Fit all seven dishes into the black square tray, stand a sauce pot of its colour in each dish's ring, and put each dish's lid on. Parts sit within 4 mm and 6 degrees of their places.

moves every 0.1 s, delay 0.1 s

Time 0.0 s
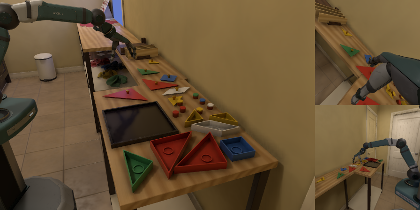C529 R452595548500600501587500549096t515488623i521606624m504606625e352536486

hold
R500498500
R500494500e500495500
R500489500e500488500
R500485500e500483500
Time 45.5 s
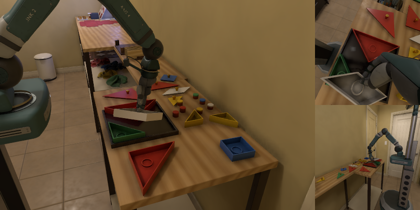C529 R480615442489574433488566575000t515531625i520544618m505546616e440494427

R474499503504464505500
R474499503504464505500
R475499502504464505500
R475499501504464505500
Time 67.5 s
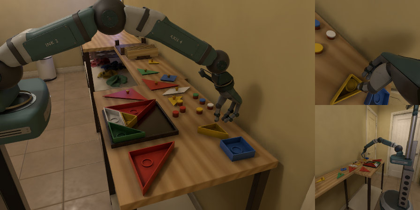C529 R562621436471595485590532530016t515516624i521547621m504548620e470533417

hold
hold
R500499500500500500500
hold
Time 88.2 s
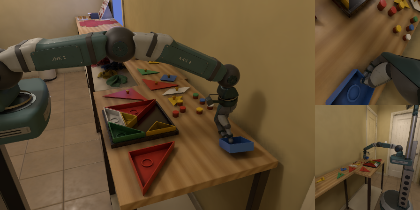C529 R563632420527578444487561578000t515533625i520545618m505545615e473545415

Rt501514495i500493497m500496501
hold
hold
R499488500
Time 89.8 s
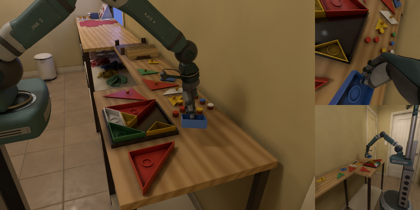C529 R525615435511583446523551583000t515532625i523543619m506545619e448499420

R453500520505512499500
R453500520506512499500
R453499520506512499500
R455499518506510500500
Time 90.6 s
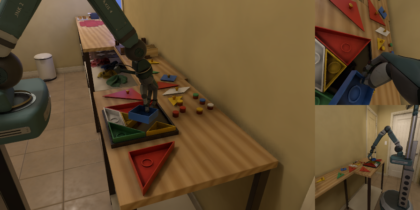C529 R489617448500591458549537579000t515532625i523543619m506545619e432487423

hold
hold
hold
hold
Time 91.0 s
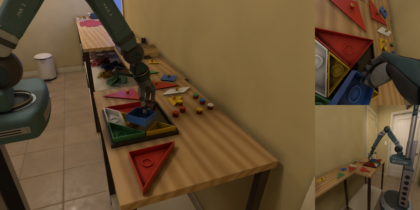C529 R488618449499591458549537579000t515532625i523543618m506545619e432488424

hold
hold
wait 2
R501500501501500498500
R501500501502500496500
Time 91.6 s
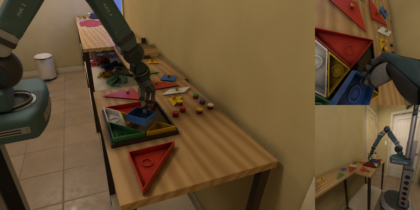C529 R488619449499591458549537579000t515532625i523543618m506545619e432487424

R501501501502501496500
R501501501502501496500
R501501501502500496500
R501502501502500496500
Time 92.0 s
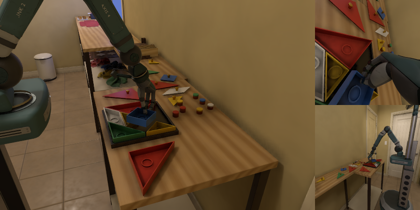C529 R489619450504592462552531580000t515532625i523543618m506545619e432487423

R501506501502500497500
R501511500501500498500
R501514500
R500514500
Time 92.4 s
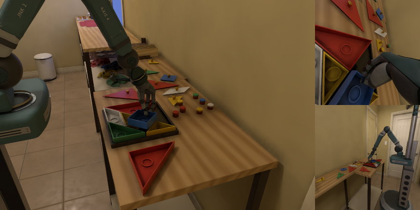C529 R489623450508593463553527580000t515532625i523543618m506545619e434489425

R499512498
R498509497
R498507497500501500500
R498505497
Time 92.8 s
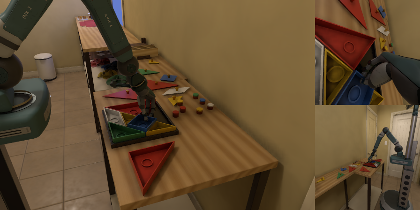C529 R489628450508593463553527580000t515532625i523543618m506545619e437492426

R499503498
hold
hold
Rt500492500i502503502m500503503
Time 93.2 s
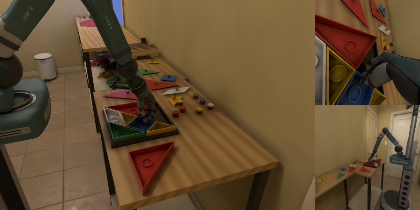C529 R489629449508593464554527580000t515532625i523543618m506545619e438492426

Rt502483500i501504503m500505504
Rt504481500i501505504m499507505
R500500499t502481499i500504503m499503502
Rt499494499i498501500m499499498
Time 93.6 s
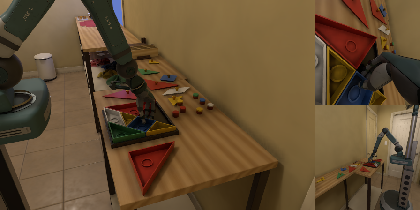C529 R488629449508593463554527580019t517515625i524547622m505551623e438492426

Rt498501499i498499499m500497497
Rt498505500i498499499
Rt499504500i498500500m500499499
hold
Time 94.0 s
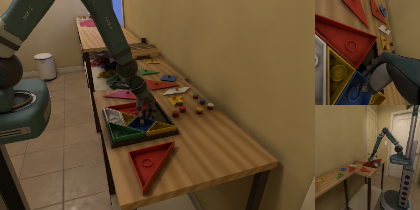C529 R488629449508593463554527580020t516513624i522547622m505548621e438492426

Rt500502500
Rt500501500
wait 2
R500500501498500503500
R501501501497499506500
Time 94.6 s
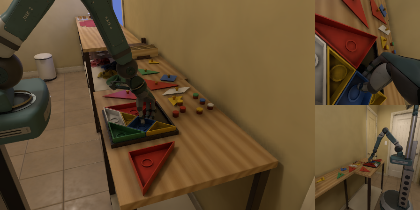C529 R488629449506593463553529580017t515516624i521548622m505548620e438492426

R501501501496498506500
R501501501496498506500
R500501502496499507500
R501501502496499507500
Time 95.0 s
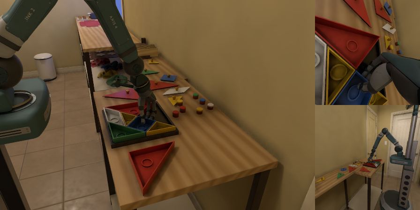C529 R488629449498590457548539579017t515516624i521548622m505548620e439494427

R501501502496499507500
R500501501497499506500
R500501500498499503500
R500500500
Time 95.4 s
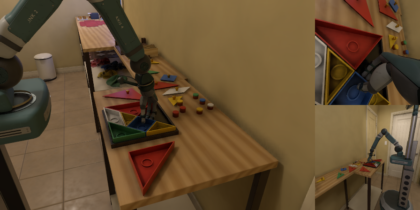C529 R488630450491588453543546578017t515516624i521548622m505548620e441496428

hold
hold
Rt500512500i500497497m500496496
Rt500517500
Ri500496497
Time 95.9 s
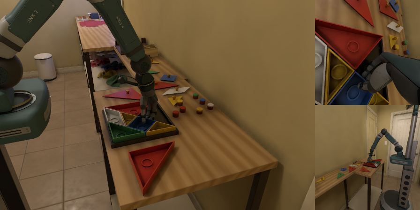C529 R488630450491588453543546578006t515525625i521545619m505545617e441496428

hold
Rt500509499
Rt500512498i499497498m500500499
Rt500514497i499497497m500499498
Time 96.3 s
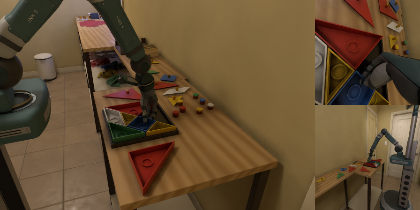C529 R488629450491588453543546578000t515530625i521544619m505545617e441496428

Rt501514497i499496496
Rt501512497i500494495m500496497
Rt501511497i500492495m501494496
hold
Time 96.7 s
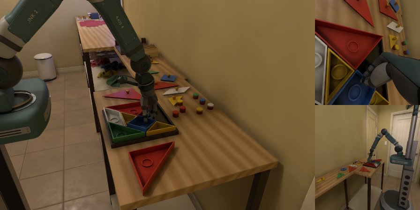C529 R488629450491588453543546578000t514533625i519545617m503546616e441496428

hold
R500497500t500501499i499499501m501499500
R500495499t500503498i499498501m501498501
R500496500t500503498i499497501
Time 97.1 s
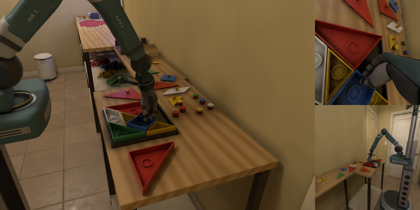C529 R488628450491588453543546578000t515530625i521544619m505545616e441495428

Rt500505498i499497499
Rt500507498i499497498m500499499
Rt501510498i499499497
hold
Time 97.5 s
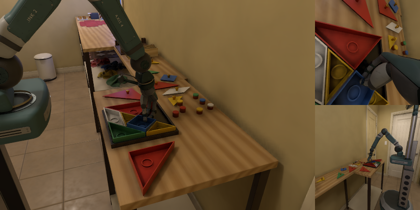C529 R488628450491588453543546578000t515530624i520543618m505544617e440495428

hold
Rt500504500i501499500m500500499
Rt501505500i501498500m500500498
Rt501506500i500497500
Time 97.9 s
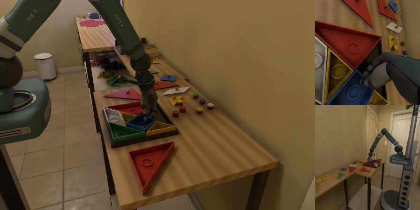C529 R488628450491588453543546578000t515531625i521545619m505545616e440495428

Rt501507499i500495498m500499498
Ri499493497m500498499
Rt500506499i499492496m500497500
hold
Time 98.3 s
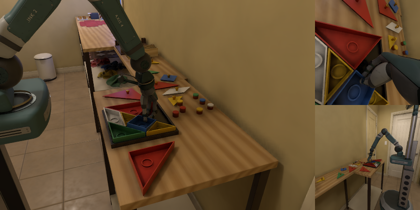C529 R488628450491588453543546578000t515531626i521544619m504545615e440495428

hold
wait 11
R500499499
R500499499500499499500
R500500499501499498500
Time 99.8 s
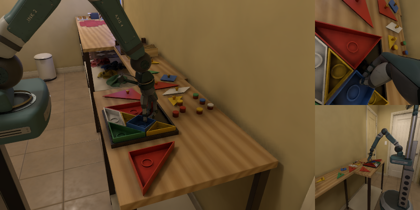C529 R488628450492588453543546578000t515530626i520543619m504543616e440495428

R499500499501499497500
R499499499501499498500
R499499499501499498500
R499500499501499498500
